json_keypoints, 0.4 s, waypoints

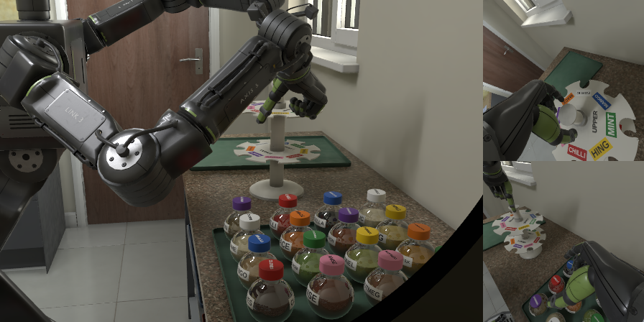R 501 -224 295, -25 51 -82, 91 42 -1, 59, tips 15 -4 125, 15 97 125, 6 44 74, -10 40 66, -21 39 59. L 578 140 310, 0 -1 -100, -37 -93 1, 40, tips 15 -9 124, 15 -84 125, 6 -43 74, -10 -40 66, -21 -39 60. Base. Camera 264 -1141 489, 16 94 -29, 99 -17 0
{"right": {"points": [530.3, -285.8, 393.6, 464.9, -240.6, 295.4, 536.6, -207.5, 294.7], "thumb": [15.1, -3.7, 124.5], "index": [15.3, 96.8, 125.2], "middle": [6.0, 43.8, 74.4], "ring": [-9.9, 39.9, 65.8], "little": [-21.4, 38.8, 59.4]}, "left": {"points": [577.7, 141.5, 430.2, 566.8, 112.5, 310.4, 588.9, 168.5, 309.9], "thumb": [15.0, -8.8, 124.1], "index": [15.0, -84.5, 125.5], "middle": [6.1, -43.3, 73.8], "ring": [-9.8, -40.2, 65.9], "little": [-21.4, -38.9, 59.7]}, "base": [0.0, 0.0, 0.000]}

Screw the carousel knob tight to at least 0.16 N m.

{"right": {"points": [530.4, -285.7, 393.6, 464.8, -240.6, 295.4, 536.9, -207.2, 294.7], "thumb": [15.3, -4.1, 124.3], "index": [15.4, 97.0, 125.2], "middle": [6.0, 43.8, 74.6], "little": [-20.9, 38.7, 58.8]}, "left": {"points": [577.6, 140.3, 429.0, 578.3, 109.8, 309.1, 576.7, 169.7, 308.8], "thumb": [15.0, -8.4, 124.0], "index": [15.0, -84.3, 125.5], "middle": [6.1, -43.3, 73.9], "little": [-21.2, -38.9, 59.8]}, "base": [0.0, 0.1, 0.000]}
